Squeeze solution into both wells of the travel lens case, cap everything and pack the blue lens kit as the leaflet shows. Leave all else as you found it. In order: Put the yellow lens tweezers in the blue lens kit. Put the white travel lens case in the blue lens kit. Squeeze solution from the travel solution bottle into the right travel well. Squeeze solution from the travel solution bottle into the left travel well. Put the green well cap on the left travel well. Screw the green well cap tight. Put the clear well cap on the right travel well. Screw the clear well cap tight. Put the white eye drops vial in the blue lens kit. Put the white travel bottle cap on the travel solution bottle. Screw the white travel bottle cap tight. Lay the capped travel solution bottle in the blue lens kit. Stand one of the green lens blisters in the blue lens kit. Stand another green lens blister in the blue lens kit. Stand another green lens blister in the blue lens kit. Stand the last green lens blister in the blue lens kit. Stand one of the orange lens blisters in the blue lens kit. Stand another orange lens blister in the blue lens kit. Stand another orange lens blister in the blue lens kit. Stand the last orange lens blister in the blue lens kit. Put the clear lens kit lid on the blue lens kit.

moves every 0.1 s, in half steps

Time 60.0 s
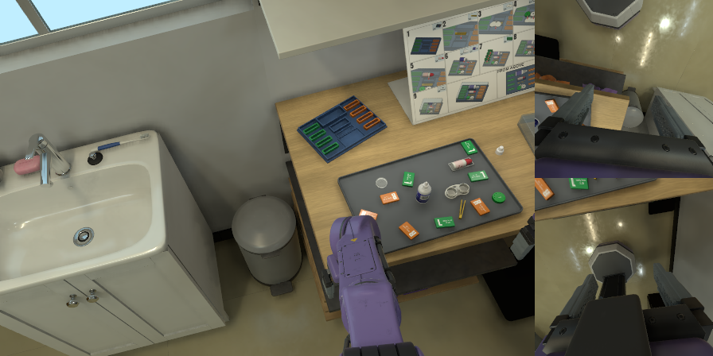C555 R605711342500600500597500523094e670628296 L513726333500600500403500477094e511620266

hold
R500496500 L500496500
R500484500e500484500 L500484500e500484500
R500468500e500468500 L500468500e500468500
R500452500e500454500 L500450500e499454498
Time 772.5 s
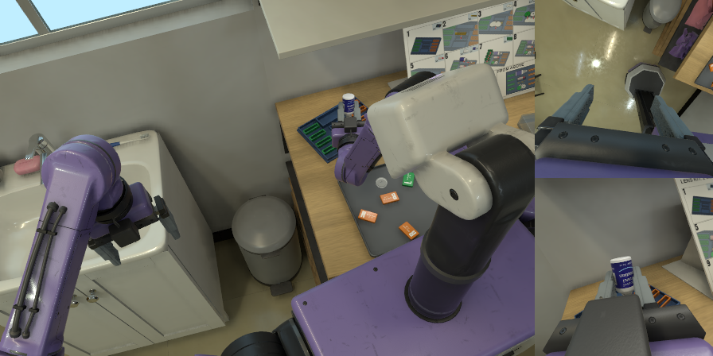C555 R525724461507503600600500493030e545645384 L426658331500600500592500539094e405643260

hold
hold
hold
hold
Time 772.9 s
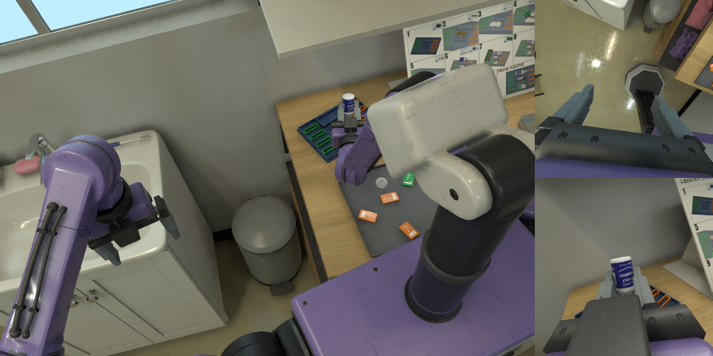C555 R525724461507503600600500493030e545645384 L426658331500600500592500539094e405643260

hold
hold
hold
hold
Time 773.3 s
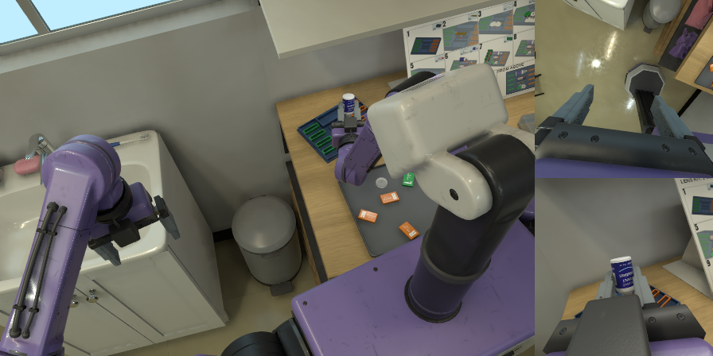C555 R525724461507503600600500493030e545645384 L426658331500600500592500539094e405643260

hold
hold
hold
hold
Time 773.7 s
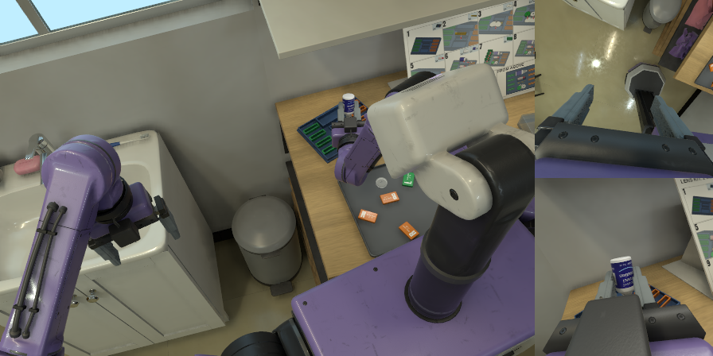C555 R525724461507503600600500493030e545645384 L426658331500600500592500539094e405643260

hold
hold
hold
hold
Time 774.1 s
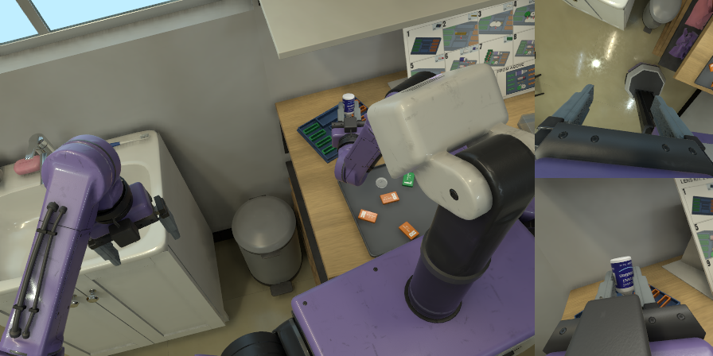C555 R525724461507503600600500493030e545645384 L426658331500600500592500539094e405643260

hold
hold
hold
hold
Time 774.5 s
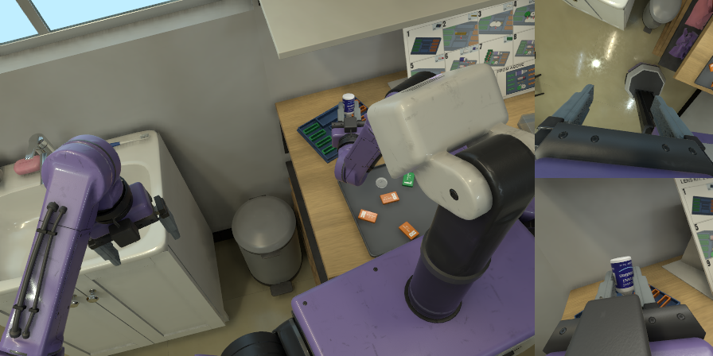C555 R525724461507503600600500493030e545645384 L426658331500600500592500539094e405643260

hold
hold
hold
hold
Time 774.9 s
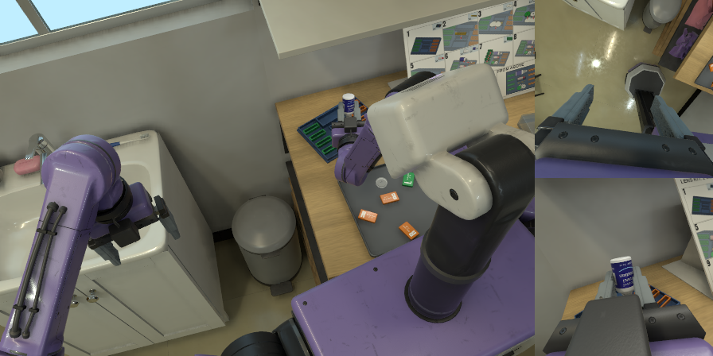C555 R525724461507503600600500493030e545645384 L426658331500600500592500539094e405643260

hold
hold
hold
hold
